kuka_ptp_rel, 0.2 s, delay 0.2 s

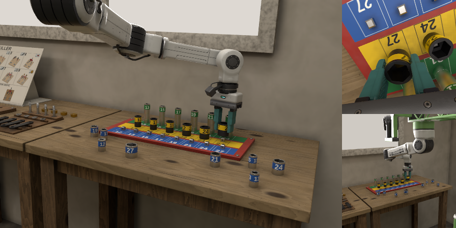R joints -15 76 94 74 -78 -82 -49, 827 -233 51, 0 1 -100, 19 98 1, 38. Torso joints 480. Base. Camera -248 -522 356, 88 40 -24, 42 -91 4

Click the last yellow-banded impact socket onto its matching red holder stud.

PTP_REL {A1 0.02, A2 -0.32, A3 0.07, A4 -0.10, A5 0.34, A6 0.42, A7 0.02}
GRIP(28.6)
